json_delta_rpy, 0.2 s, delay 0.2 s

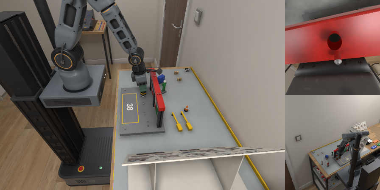R 415 -25 93, 18 0 -98, 3 -100 0, 32. Base. Camera 375 -661 609, 4 74 -67, 100 -5 1

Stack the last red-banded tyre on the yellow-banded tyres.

{"arm": {"position": {"x": -0.1, "y": -0.1, "z": -4.1}, "grip": 0.00}}
